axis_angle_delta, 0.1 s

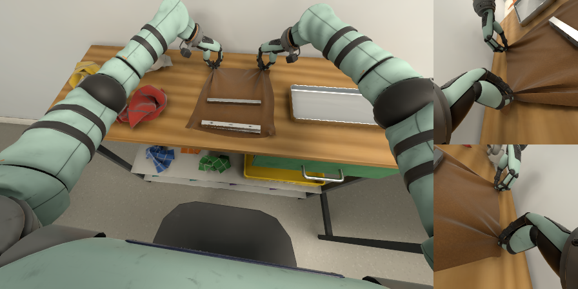R 680 -78 878, 1 2 -100, 54 84 3, 0, tips 13 35 102, 17 46 104, 3 45 103. L 667 103 878, 1 -2 -100, -46 89 -3, 0, tips 13 -35 102, 17 -47 104, 3 -47 103. Base. Head 8 55. Camera 147 10 1313, 43 8 -90, 14 -99 -2

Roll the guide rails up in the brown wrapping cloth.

right position: 0.3 0.1 -1.1; rotation: 0.03 -0.08 -1.00 1.5; gripper: 0.0; thumb: 0.1 0.7 -0.2; index: 0.0 -0.5 -0.2; middle: 0.0 0.0 0.0
left position: 0.2 0.0 -1.1; rotation: 0.02 -0.09 1.00 1.5; gripper: 0.1; thumb: 0.1 -0.6 -0.2; index: 0.0 0.6 -0.2; middle: 0.0 0.1 -0.1
base: 0.0 0.0 0.0
head: 0.2 0.0
